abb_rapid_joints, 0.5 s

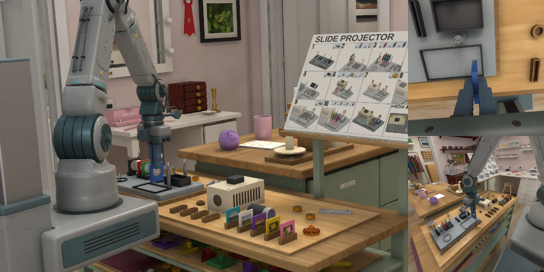R joints -29 24 -8 122 5 35 24, 442 158 124, 0 0 -100, -11 -99 0, 7. Torso joints 510. Base. Camera -792 -1128 505, 74 65 -17, 65 -75 -5
MoveAbsJ [-29.4,23.6,-8.0,122.1,5.4,35.0,24.1], vmax, fine, tool0;
g_MoveTo 6.9;
Set_torso [509.5];
Set_base [0.0,0.0,0.0];

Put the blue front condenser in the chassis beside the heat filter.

MoveAbsJ [-34.9,37.2,-6.9,96.5,5.9,46.6,31.9], vmax, fine, tool0;
g_MoveTo 0.0;
Set_base [0.2,0.0,0.0];
